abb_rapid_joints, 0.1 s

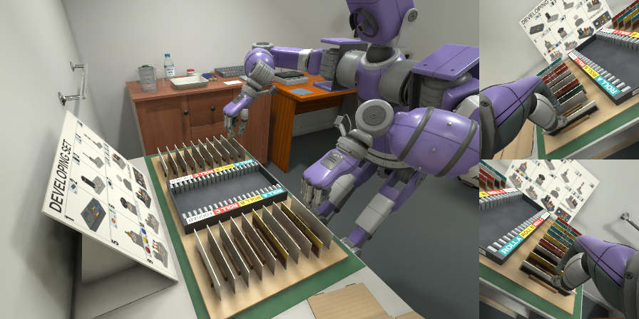R joints 121 68 -95 133 54 -73 71, 469 -209 952, 0 0 -100, 100 0 0, 2, tips 15 34 125, 16 59 126, 6 44 75, -10 40 66. L joints 94 66 -64 133 52 -82 64, 468 209 952, 0 0 -100, -100 0 0, 2, tips 15 -34 125, 16 -59 126, 6 -44 74, -10 -40 66. Torso joints 395. Base. Camera 824 536 1348, -38 -76 -52, -90 44 0
T_ROB_R: MoveAbsJ [121.3,68.2,-94.6,133.0,54.2,-73.2,70.8], vmax, fine, tool0;
T_ROB_R: g_MoveTo 2.3;
T_ROB_R: Set_thumb [15.4,34.2,124.7];
T_ROB_R: Set_index [15.8,59.2,125.5];
T_ROB_R: Set_middle [6.2,43.8,74.6];
T_ROB_R: Set_ring [-10.0,40.2,66.3];
T_ROB_L: MoveAbsJ [94.3,66.3,-64.0,133.2,51.9,-82.3,63.9], vmax, fine, tool0;
T_ROB_L: g_MoveTo 2.4;
T_ROB_L: Set_thumb [15.5,-34.2,124.7];
T_ROB_L: Set_index [16.1,-59.4,125.9];
T_ROB_L: Set_middle [6.2,-43.8,74.5];
T_ROB_L: Set_ring [-9.9,-40.1,66.1];
Set_torso [394.7];
Set_base [0.0,0.0,0.0];

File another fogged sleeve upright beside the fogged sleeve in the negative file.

T_ROB_R: MoveAbsJ [121.1,68.1,-94.6,133.0,54.0,-73.1,71.0], vmax, fine, tool0;
T_ROB_R: g_MoveTo 2.2;
T_ROB_R: Set_thumb [15.3,34.0,124.0];
T_ROB_R: Set_index [15.4,59.5,125.7];
T_ROB_R: Set_middle [6.1,44.0,74.0];
T_ROB_R: Set_ring [-10.0,40.2,66.8];
T_ROB_L: MoveAbsJ [94.0,66.1,-64.1,133.2,51.5,-82.2,64.1], vmax, fine, tool0;
T_ROB_L: Set_thumb [15.3,-33.5,124.5];
T_ROB_L: Set_index [15.8,-60.0,125.8];
T_ROB_L: Set_middle [6.2,-44.0,74.6];
T_ROB_L: Set_ring [-9.9,-40.0,66.4];
